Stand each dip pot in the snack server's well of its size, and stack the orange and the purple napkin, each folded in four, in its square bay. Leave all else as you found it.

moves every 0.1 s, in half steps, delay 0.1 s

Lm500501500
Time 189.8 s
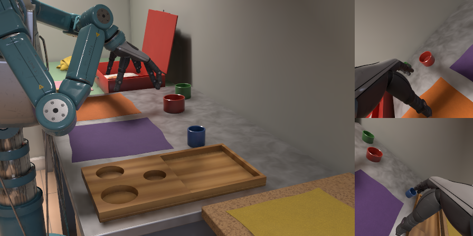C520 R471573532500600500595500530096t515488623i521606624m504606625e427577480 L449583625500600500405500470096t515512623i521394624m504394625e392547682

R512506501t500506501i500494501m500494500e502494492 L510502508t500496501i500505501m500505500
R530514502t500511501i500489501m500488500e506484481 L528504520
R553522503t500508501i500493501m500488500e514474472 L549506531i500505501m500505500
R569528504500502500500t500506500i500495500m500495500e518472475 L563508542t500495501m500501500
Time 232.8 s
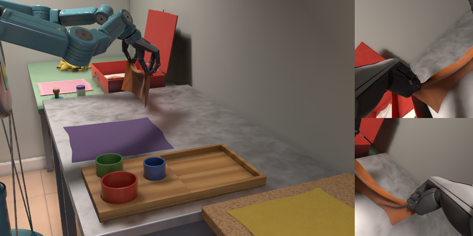C520 R470585624501600500592499538000t515540624i522551626m504550624e428549543 L448585678501600500408501461000t517459623i523447625m505451623e352541685

R434530474 L436530472
R433530471 L432528473
R434528472 L432528473
R434530474 L434530474
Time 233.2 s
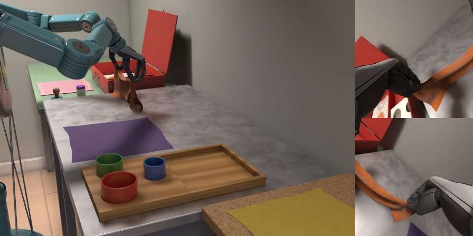C520 R456591618501600501592499538000t515540624i522551626m504550624e425557535 L434591672501600501408501461000t517459623i523447625m505451623e341547690

R436534472e490524471 L436534474
R438538473 L438538474
R442540473 L440540475e461514512
R442544475 L441544477
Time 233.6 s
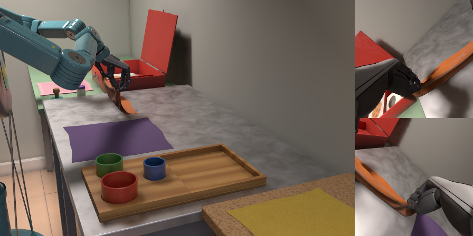C520 R443599612501600501592499538000t515540624i522551626m504550624e422563529 L420599666501600500408501461000t517459623i523447625m505451623e332551693

R444546476 L443546480
R445546478 L445546478
R449544479t504531484 L449544479t502472486i497521490
R459536481t503519491i498487494m500500499 L458538485t500483492i498511494m499499499
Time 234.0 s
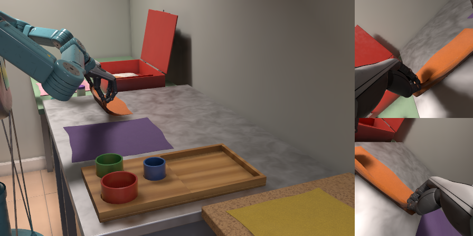C520 R431608607501600501592499538000t515540624i522551626m504550624e417569524 L408608662501600500408501461000t517459623i522447625m505451623e323555694

R468528485t501495499i499509500m500514501 L468528487t498506500i499492500m499486502
R478514489t500477501i500524500m500526502 L477514491t498523501i500483500m499474502
R483504492t501474502i499524500m500524502 L483504492t498527502i499476501m500476502
R487500495t500479501i499520499m500515500 L487498495t499521501i500481500
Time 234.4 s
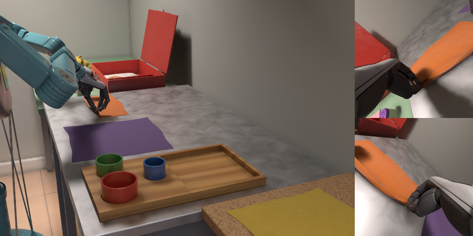C520 R424613604501600500592499538022t515529624i522564626m504568625e415572522 L401613659501600500408501461021t515470624i521436625m504433625e319557694

R487498495t500492500m500506500e502498498 L487498495t500508500i500491500m500494500
R485498495i500503500 L485498495
R487498495 L487498493
R493492496t500501500 L493492496
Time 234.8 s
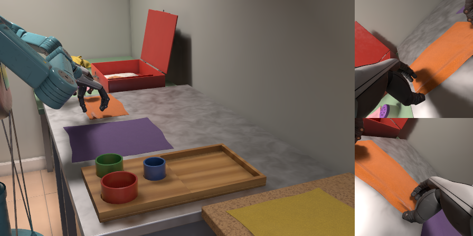C520 R421613603501600500592499538047t515516625i521578625m504577625e415572521 L398613658500600500408501461047t515484624i521422625m504423625e318557694

R500484500 L500486500500502500500
R503478503500494500500 L504482501500508500500
R503474505500486500500 L504480501500514500500
R505470505500480500500 L504476501500520500500
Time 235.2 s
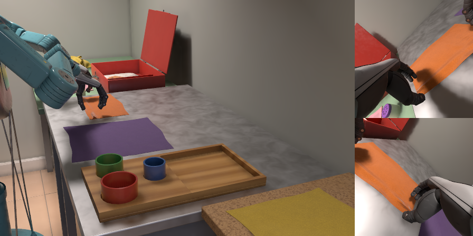C520 R421609603500600500591499541046t515516625i521578626m504577626e416570521 L398610658500600500406501465047t515484624i521422625m504423625e317555695

R507468506500476500500 L506472499500524500500e499470516
R508466512500472500500 L507470495500526500500
R508466518500470500500 L509470494500530500500
R513470527500468500500 L511472488500532500500
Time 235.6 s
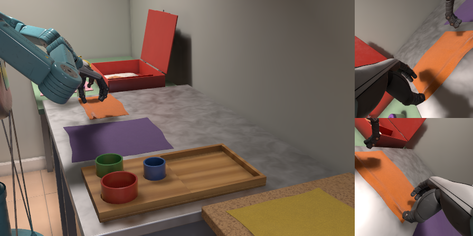C520 R422602605501600500582499558046t515516625i521578626m504578626e421565520 L399604657501600501402501483047t515484624i521422625m504423625e317549698

R513476534500466500500 L514472481500534500500
R514482540500466500500e519472514 L516476475500534500500
R513488544500464500500 L517482469498536502500
R513496544500464500500 L517490467498538502500
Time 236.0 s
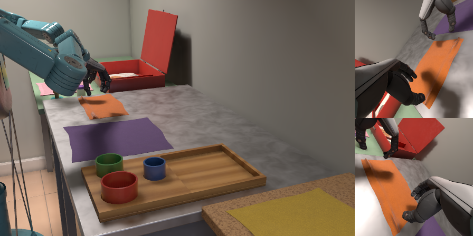C520 R425597613501600500565499576046t515516625i521578626m504578626e425560523 L402598653501600501400501508047t515484624i521422625m504423625e321546699

R513500544500464500500 L520494465500538500500
R513500546502462500500 L518496465500536500500
R513500546502462502500 L518498465500536500500
R513500544500462500500 L516500465500538500500
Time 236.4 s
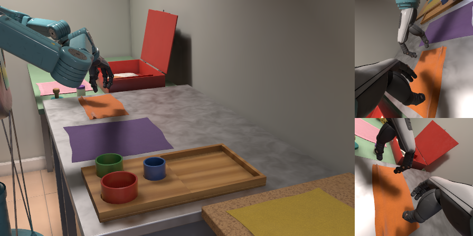C520 R428597622500600500541500591046t515516625i521578626m504578626e427556528 L406597645500600500407500536047t515484624i521422625m504423625e327544698

R514500542500462500500 L515500466500538500500
R512500539500464500500 L515500470500536500500
R511498535502466500500 L514500474498534500500e531490490
R509498533502466500500 L511500476500534500500e528490492
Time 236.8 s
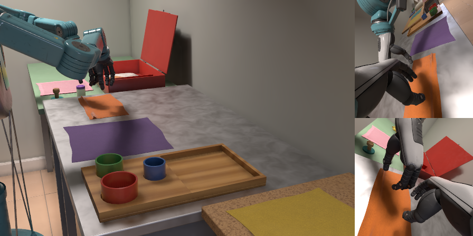C520 R431597632500600500511500599046t515516625i521578626m504578626e428552536 L410597637500600500422500562047t515484624i521422625m504423625e334543696

R510500531500468498500 L511500478500532498500e527494489
R509500526500470498500 L510500482500530500500
R506500522500472500500 L508500483500528500500
R504500517500474500500 L505500485500526500500
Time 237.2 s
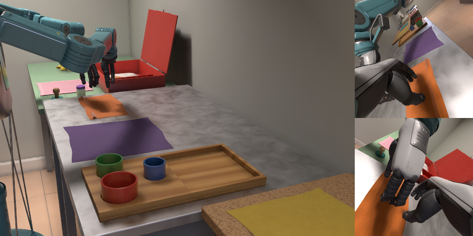C520 R432597638500600500489500599046t515516625i521578626m504578626e427550543 L412597633500600500438500578047t515484624i521422625m504423625e340542693

R505500515500478500500 L504500489500522500500
R504500509500488500500 L503500495500512500500
R500500502500496500500
hold
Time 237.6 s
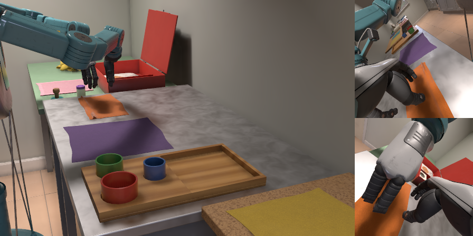C520 R433597640500600500478500598046t515516625i521578626m504578626e426549547 L413597632500600500446500584047t515484624i521422625m504423625e342543691

L500500500500500500500
hold
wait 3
R502500498
hold
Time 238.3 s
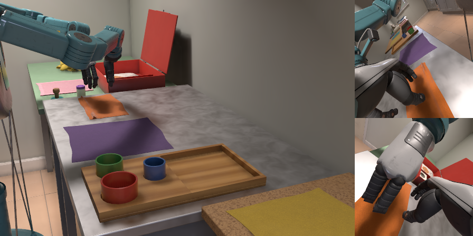C520 R433597640500600500478500598046t515516625i521578626m504578626e426549547 L413597632500600500446500584047t515484624i521422625m504423625e342543691

hold
hold
R502520500 L500520498
R502542500 L498542498
R504558499 L497558495
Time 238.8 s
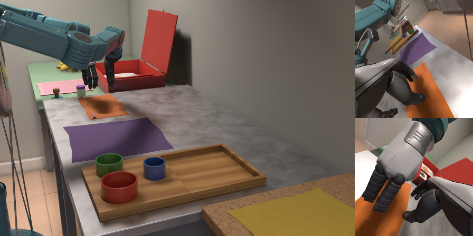C520 R433600640500600500478500598046t515516625i521578626m504578626e425551547 L413600631500600500446500584047t515484624i521422625m504423625e342545691

R504562499 L497564495
R502562498e486520507 L498564498
R502558500e486516509 L498558498
R502544500 L500544500
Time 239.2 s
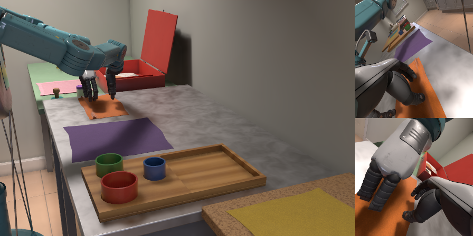C520 R434614639500600500478500598046t515516625i521578626m504578626e422556549 L412615630500600500446500584047t515484624i521422625m504423625e341551688

R500530500 L500530500
R500516500 L500516500
hold
hold
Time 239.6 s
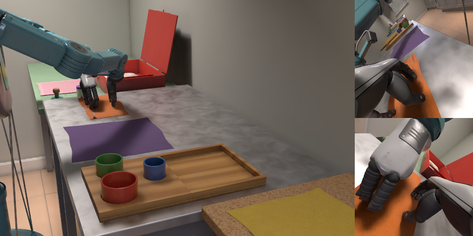C520 R434618640500600500478499598046t515516625i521577626m504577625e421557550 L412618630501600500446501584046t515484624i521423625m504423625e341553687

Rt500503500i500497500m500497500 Lt500497500i500503500m500502500
Rt500505500i500495500m500495500 Lt500494500i500505500m500505500
Ri500495500m500495500
Rt500505500i500494500m500495500 Li500505500m500504500
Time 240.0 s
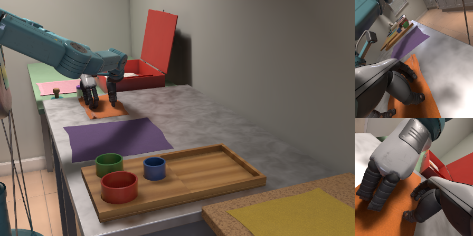C520 R434618640500600500478500598039t515519625i521573626m504573625e421557550 L412618630501600500446501584038t515480624i521427625m504427625e341553687

Rt500505500i500494500m500495500 Lt500496500i500505500m500504500
Ri500494500m500495500 Lt500496500i500505500m500504500
Rt499505500i500494500m500495500 Li500505500m500504500
Rt499505500i500494500m500495500 Lt500496500i500505500m500504500
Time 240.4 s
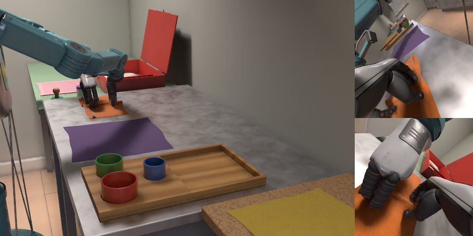C520 R434618640500600500478500598030t516522625i521567626m504567625e421557550 L413618630501600500446501584031t515477624i521431625m504431625e341553687

Rt499505500i500494500m500495500 Lt500496500i500505500m500504500
Rt499506500i500494500m500495500 Lt500496500i500505500m500504500
Rt499506500i500494500m500495500 Lt500496500i500505500m500504500
Rt499506500i500495500m500495500 Lt500496500i500505500m500504500
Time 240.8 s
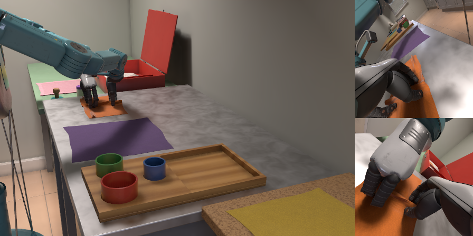C520 R434618640500600500478500598016t516529625i521559626m504560625e421557550 L413618630501600500446501584021t515473624i521437626m504437625e341553687

Rt499506500m500495500 Lt500496500i500506500m500504500
Rt499507500 Lt500495500i501506500m500504500
Rt498507500 Lm500504500
Rt499513496i499491497m500496498 Lt500495500m500504500
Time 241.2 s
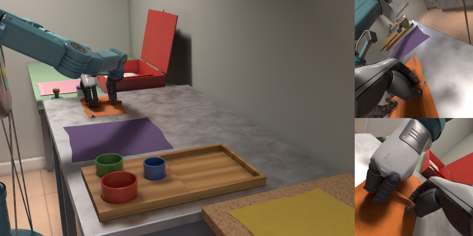C520 R434618640500600500478500598008t517533625i521557626m504556625e421557550 L413618630501600500446501584012t515469624i521443626m504441625e341553687

Rt500522491i499483494m501492497 Lt500495500
Rt500518492i499486495 Lt500495500
Rt499511496i499490497m500496499 Lt501494498i499506498m500502499
Rt499509497i499493498m500499500 Lt502483494i499513495m500506498
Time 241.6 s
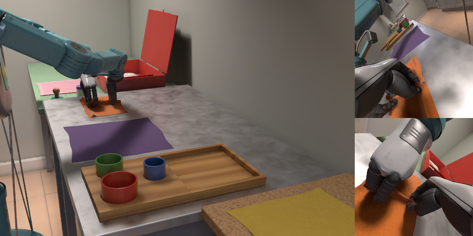C520 R434618640500600500478499598000t517538624i520552625m504551624e421557550 L413618631501600500446501584003t515463624i521446625m504444625e341553687

Rt499506498i500495498m499500500 Lt503478491i499517493m500508497
R502504498t499505499i500496499m500501501 Lt502483494i499513495m500506498
R502502498t498504499i500497499 L498502502t502486495i498511496m500504499
Rt498503500 Lt501488496i497510497
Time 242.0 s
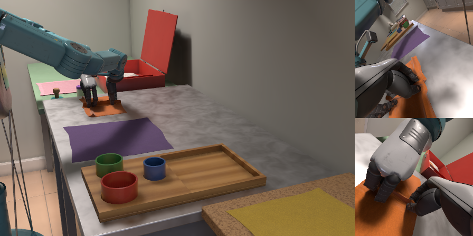C520 R434618640499600500478500598000t517537624i521552625m504552625e421557550 L413618630501600500446501584000t515461623i522447625m504446624e341553687

R502498498t499505499i500496499m500499500 L498498502t502486495i499512496m501505498
R502484498t500515494i499489496m500496498 L498486500t504476489i499518491m501508496
R502468498t501527488i498481492m500491496 L500470500t504470485i498522489m501510495
R500450498t502532484i498477489m501490495 L502450500
